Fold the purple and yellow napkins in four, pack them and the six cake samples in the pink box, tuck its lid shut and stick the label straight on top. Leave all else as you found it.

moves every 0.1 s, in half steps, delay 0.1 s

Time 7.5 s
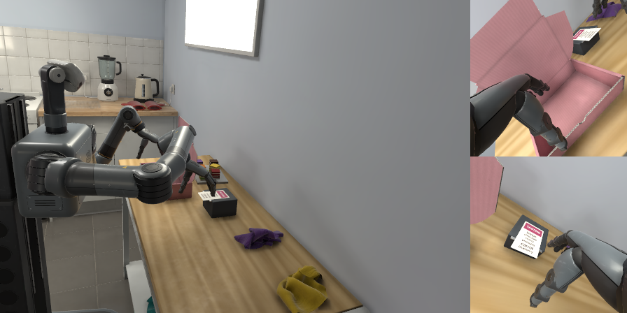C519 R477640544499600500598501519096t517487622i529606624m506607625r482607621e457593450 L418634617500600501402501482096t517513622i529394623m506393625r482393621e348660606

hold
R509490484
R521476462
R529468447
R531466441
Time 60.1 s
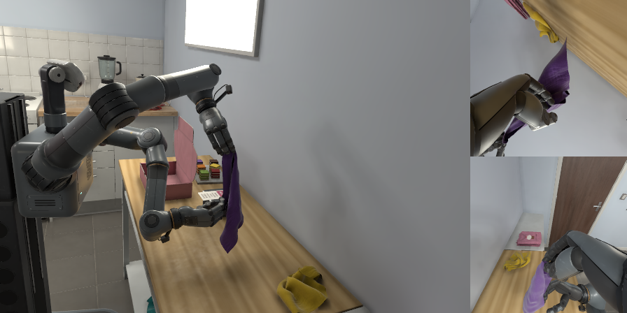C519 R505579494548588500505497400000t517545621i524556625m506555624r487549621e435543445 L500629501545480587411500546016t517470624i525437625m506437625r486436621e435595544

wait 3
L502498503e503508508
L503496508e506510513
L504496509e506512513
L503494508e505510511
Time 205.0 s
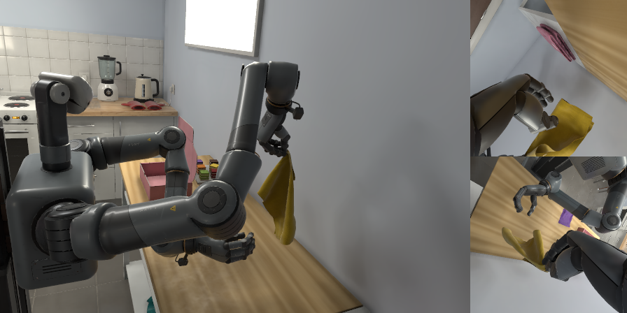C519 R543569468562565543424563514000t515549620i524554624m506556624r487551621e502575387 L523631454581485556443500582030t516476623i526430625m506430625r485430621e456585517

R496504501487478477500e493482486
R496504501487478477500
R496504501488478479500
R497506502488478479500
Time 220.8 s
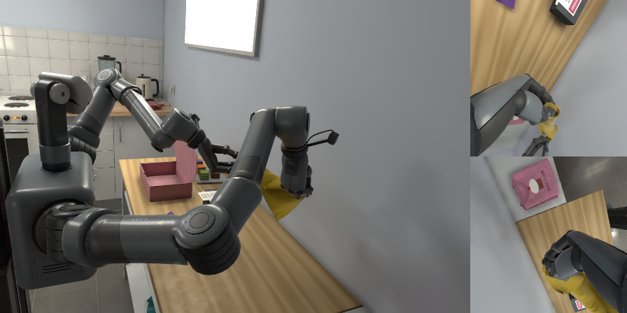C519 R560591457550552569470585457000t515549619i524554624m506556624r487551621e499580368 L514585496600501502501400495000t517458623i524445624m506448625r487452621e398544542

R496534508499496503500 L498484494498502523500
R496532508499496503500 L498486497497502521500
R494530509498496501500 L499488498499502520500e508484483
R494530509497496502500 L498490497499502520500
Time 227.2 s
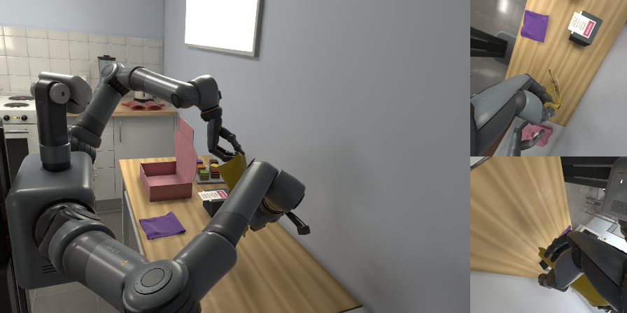C519 R536614452539543581418556510036t517521623i526573625m506573625r485573621e486589343 L513580493587548494548412499000t517458623i524445624m506448625r487452621e407539534

hold
hold
hold
hold
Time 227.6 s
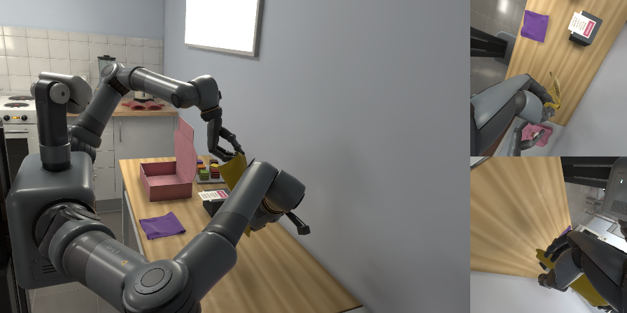C519 R536614452539543581418556510036t517521623i526573625m506573625r485573621e486589343 L513580493587548494548412499000t517458623i524445624m506448625r487452621e407539534

hold
hold
hold
hold
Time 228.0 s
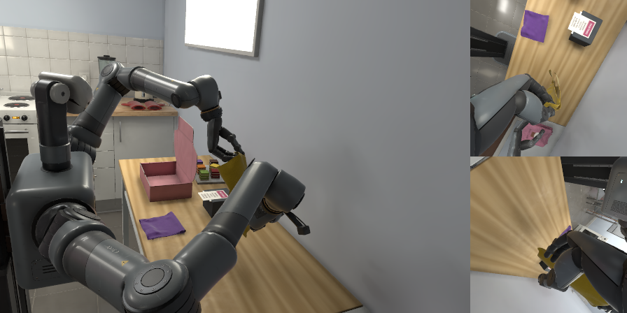C519 R536614452539543581418556510036t517521623i526573625m506573625r485573621e486589343 L513580493587548494548412499000t517458623i524445624m506448625r487452621e407539534

hold
hold
hold
hold
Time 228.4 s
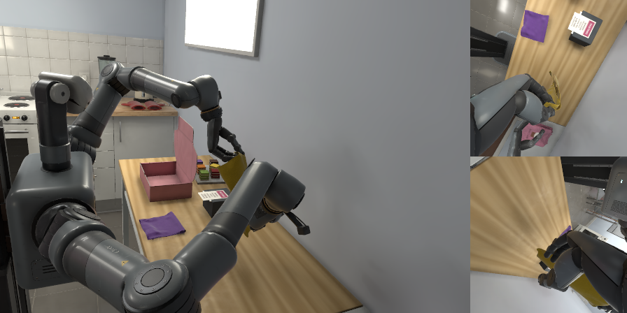C519 R536614452539543581418556510036t517521623i526573625m506573625r485573621e486589343 L513580493587548494548412499000t517458623i524445624m506448625r487452621e407539534

hold
hold
hold
hold
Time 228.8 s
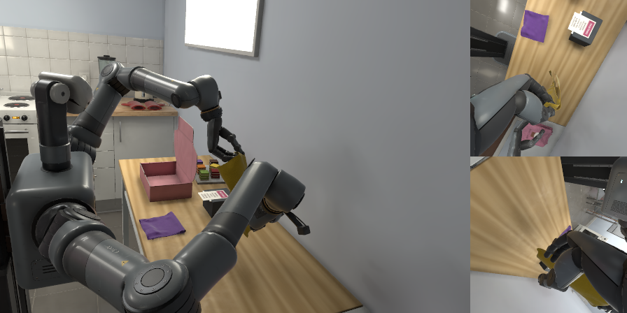C519 R536614452539543581418556510036t517521623i526573625m506573625r485573621e486589343 L513580493587548494548412499000t517458623i524445624m506448625r487452621e407539534

hold
hold
hold
hold
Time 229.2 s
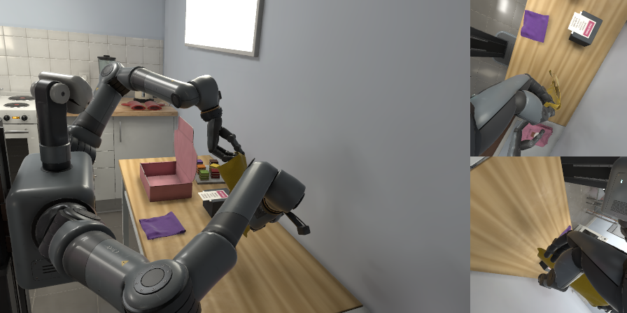C519 R536614452539543581418556510036t517521623i526573625m506573625r485573621e486589343 L513580493587548494548412499000t517458623i524445624m506448625r487452621e407539534

hold
hold
hold
hold
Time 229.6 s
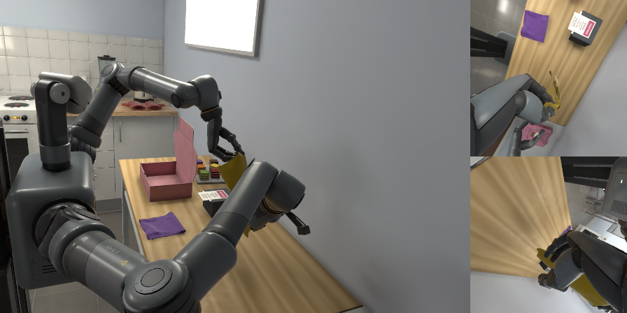C519 R536614452539543581418556510036t517521623i526573625m506573625r485573621e486589343 L513580493587548494548412499000t517458623i524445624m506448625r487452621e407539534

hold
hold
hold
hold
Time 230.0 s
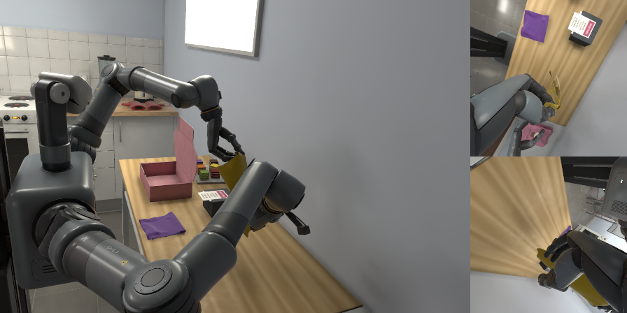C519 R536614452539543581418556510036t517521623i526573625m506573625r485573621e486589343 L513580493587548494548412499000t517458623i524445624m506448625r487452621e407539534

hold
R489486498499500510500t500499500i500501500m500501500r500501500e497486499
R479472497499502517500t500497500i500502500m500502500r500502500e498484501
R474466498501504519500i500502500m500502500
R473466499499502520500t500497500i500503500m500502500r500502500
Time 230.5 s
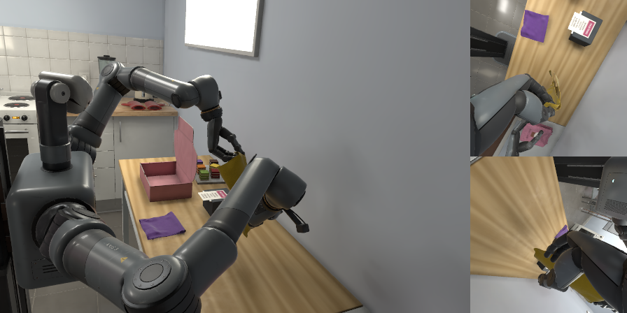C519 R533611452537546581415551510038t517520623i526574625m506574625r485574621e485587343 L513580493587548494548412499000t517458623i524445624m506448625r487452621e407538534

R474466498499502520500m500502500r500502500
R476466497501504519500t500498500i500503500m500503500r500503500
R476468497501504519500m500502500
R474468498499502520500t500497500i500502500m500502500r500502500
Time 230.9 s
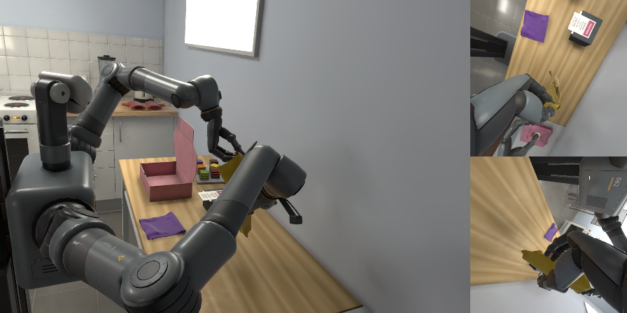C519 R528604451532551580408538513043t517517623i526577625m506577625r485577621e485586343 L513580493587548494548412499000t517458623i524445624m506448625r487452621e407538534

R476468497499502520500r500502500
R476468499501502519500t500497500i500502500m500502500r500502500
R476474507499502517500
R476480514499504517500t500498500i500502500m500502500r500502500
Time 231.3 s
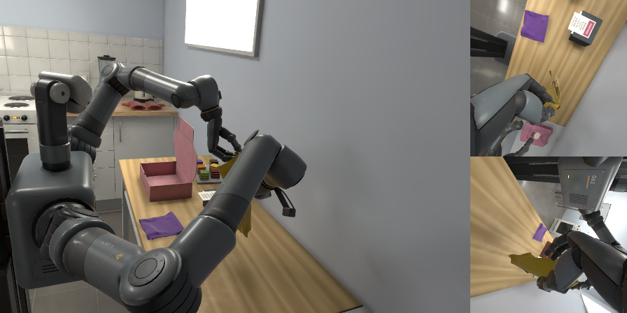C519 R522597451526555579404524515048t516514623i526579625m506579625r485579621e485585343 L513580493587548494548412499000t517458623i524445624m506448625r487452621e407538534

R476484518498504516500m500502500
R474484519500502514500t500498500i500502500m500502500r500502500
R475484517501502516500
R475484517501502516500t500498500i500502500m500502500r500502500e506494508
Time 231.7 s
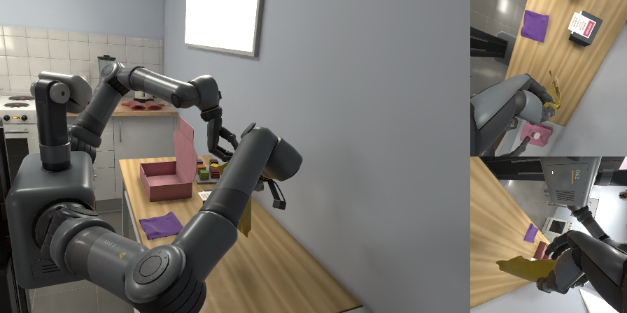C519 R517594454521559578402513517052t516513623i527580625m506581625r484581621e487585345 L513580493587548494548412499000t517458623i524445624m506448625r487452621e407538534

R475484517500502514500i500502500
R475484517500502514500
R485490510499502510500
hold
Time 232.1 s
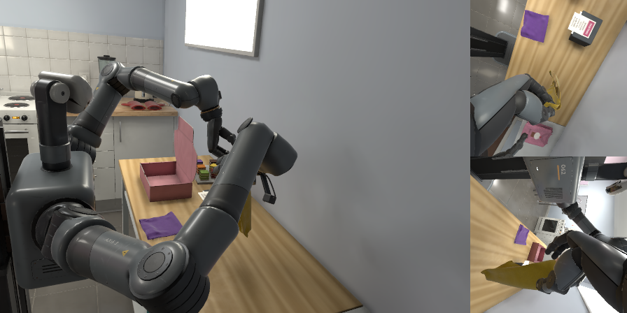C519 R511590458516561578402501519055t516511623i527583625m506583625r484583621e488584346 L512580493587548494548412499000t517458623i524445624m506448625r487452621e407538534

R500500500
hold
hold
hold
hold
